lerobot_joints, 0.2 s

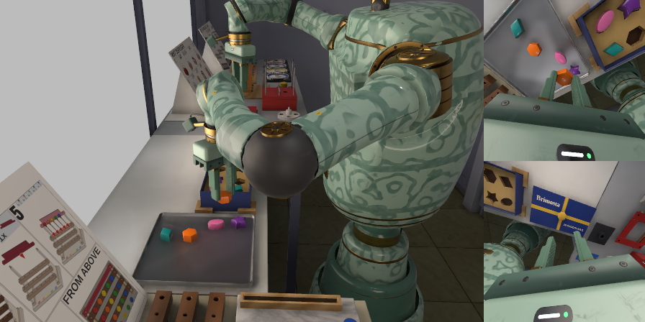R joints 123 66 -103 126 141 -112 67, 380 -281 1072, 0 0 -100, 50 -87 0, 36. L joints 87 46 -85 123 119 -112 65, 400 173 959, 1 0 -100, -75 -67 -1, 28. Torso joints 324. Base. Camera 332 873 1367, 4 -90 -43, -100 -3 -1
{"right_j1.pos": 122.6, "right_j2.pos": 66.0, "right_j3.pos": -102.8, "right_j4.pos": 126.4, "right_j5.pos": 140.7, "right_j6.pos": -112.4, "right_j7.pos": 66.6, "right_grip.pos": 33, "left_j1.pos": 87.1, "left_j2.pos": 45.9, "left_j3.pos": -84.9, "left_j4.pos": 122.6, "left_j5.pos": 118.7, "left_j6.pos": -112.2, "left_j7.pos": 64.7, "left_grip.pos": 26, "t1.pos": 323.6, "forward.pos": 0.0, "left.pos": 0.0, "turn_left.pos": 0.0}

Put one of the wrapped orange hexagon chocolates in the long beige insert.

{"right_j1.pos": 122.5, "right_j2.pos": 66.0, "right_j3.pos": -102.8, "right_j4.pos": 126.4, "right_j5.pos": 140.6, "right_j6.pos": -112.3, "right_j7.pos": 66.5, "right_grip.pos": 33, "left_j1.pos": 88.3, "left_j2.pos": 37.8, "left_j3.pos": -86.8, "left_j4.pos": 121.4, "left_j5.pos": 118.5, "left_j6.pos": -111.2, "left_j7.pos": 76.2, "left_grip.pos": 22, "t1.pos": 324.0, "forward.pos": -0.1, "left.pos": 0.0, "turn_left.pos": 0.0}
